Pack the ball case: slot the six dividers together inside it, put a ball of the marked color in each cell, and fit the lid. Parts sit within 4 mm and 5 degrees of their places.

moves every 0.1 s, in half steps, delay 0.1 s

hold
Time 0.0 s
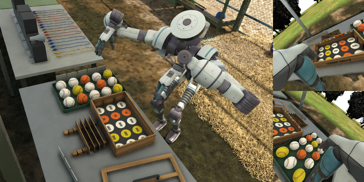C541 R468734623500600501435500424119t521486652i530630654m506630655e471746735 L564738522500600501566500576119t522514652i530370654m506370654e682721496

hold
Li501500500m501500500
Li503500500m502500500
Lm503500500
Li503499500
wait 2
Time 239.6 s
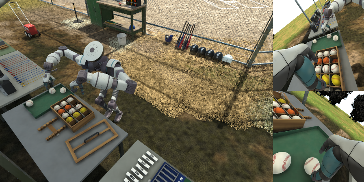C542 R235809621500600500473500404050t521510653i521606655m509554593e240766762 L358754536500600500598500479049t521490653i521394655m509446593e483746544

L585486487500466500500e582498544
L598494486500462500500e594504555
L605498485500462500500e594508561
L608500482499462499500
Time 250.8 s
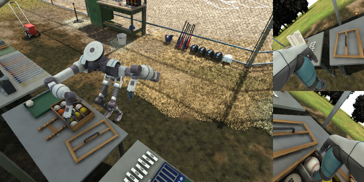C542 R340810492500600500473500404050t521510653i521606655m509555589e260774594 L484752515500600500523500597049t521490653i521394655m509446593e546768610

Rm500500503
R499496501
R488474505
R475454512
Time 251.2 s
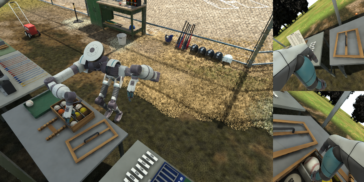C542 R340809493500600500473500404050t521509653i521606655m509555593e259773594 L484752515500600500523500597049t521490653i521394655m509446593e546768610

R445460529500502500500
R416482545
R402496550500502500500
R402500550501504499500
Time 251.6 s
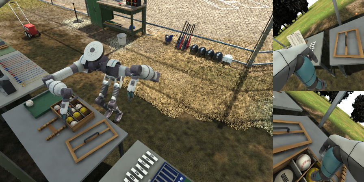C542 R326803500500600499472499404050t521509653i521606655m509555593e247771605 L484752515500600500523500597049t521490653i521394655m509446593e546768610

R403500551503504500500
R403500551
R402498550500504500500
R402500550
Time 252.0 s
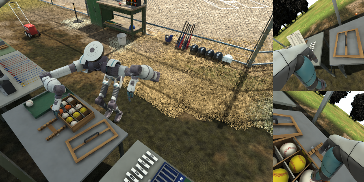C542 R305803510500600500470500405050t521509653i521606655m509555593e234772622 L484752515500600500523500597049t521490653i521394655m509446593e546768610

R402500550503504500500
R402500550503504500500
R404500550
R404500550500504500500e462496589
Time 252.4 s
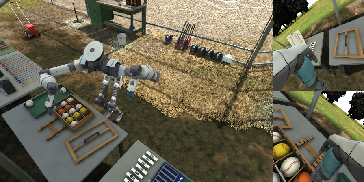C542 R283803521500600500467500406050t521509653i521606655m509555593e224774641 L484752515500600500523500597049t521490653i521394655m509446593e546768610

R403500551 L500500500
R403498551500504500500
R402500550
R402500550500504500500
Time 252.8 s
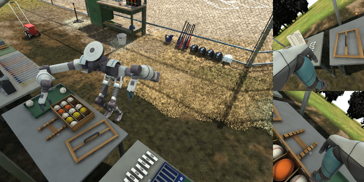C542 R262803532500600500464500407050t521509653i521606655m509555593e217773660 L484752515500600500523500597049t521490653i521394655m509446593e546768610

R402500550
R403500551501504501500e488494579
R403500551e491492576
R403498551500502500500e494494573
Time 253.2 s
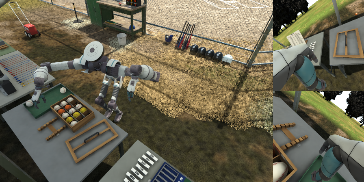C542 R241802543500600500462500407050t521509653i521606655m509555593e215773677 L484752515500600500523500597049t521490653i521394655m509446593e546768610

R402502550500504500500e497498568
R402500550500504500500e499496564 Le500500497
R403500551500504500500
R403500551500504500500
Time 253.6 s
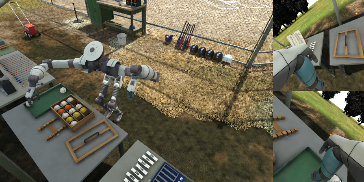C542 R219803554500600500460500408050t521509653i521606655m509555593e214772692 L484752515500600500523500597049t521490653i521394655m509446593e546768610

R402498550
R404502550501504501500
R415506546
R428512537499502501500
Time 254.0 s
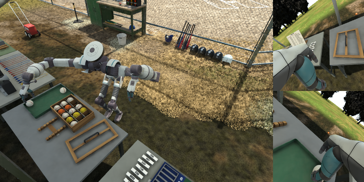C542 R199803564500600500458501409050t521509653i521606655m509555593e215772702 L484752515500600500523500597049t521490653i521394655m509446593e546768610

R452528525499502501500
R474540513
R491530505
hold
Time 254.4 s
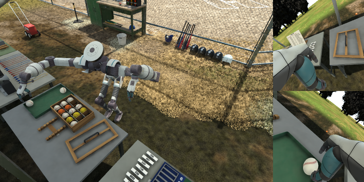C542 R189809569500600500457500410050t521509653i521606655m509555593e216773706 L484752515500600500523500597049t521490653i521394655m509446593e546768610

hold
R500498500
hold
hold
